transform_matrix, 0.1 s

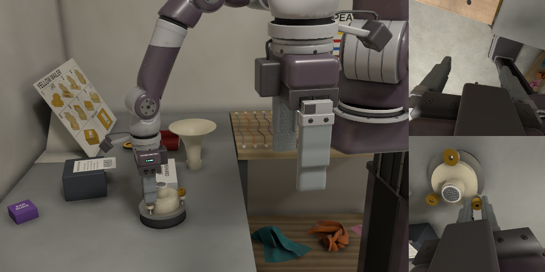R 476 -14 907, 1 1 -100, -18 98 1, 20. L 277 461 1195, -1 0 -100, 0 -100 0, 94. Base. Camera 416 905 1399, -7 -93 -36, -100 9 -3
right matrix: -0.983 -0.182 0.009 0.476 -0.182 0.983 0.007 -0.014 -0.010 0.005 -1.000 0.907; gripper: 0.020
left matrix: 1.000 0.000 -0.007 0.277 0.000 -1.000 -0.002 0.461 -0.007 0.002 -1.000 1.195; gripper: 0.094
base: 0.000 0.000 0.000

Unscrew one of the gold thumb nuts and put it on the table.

right matrix: -0.997 -0.079 0.008 0.476 -0.079 0.997 0.005 -0.014 -0.009 0.004 -1.000 0.915; gripper: 0.014
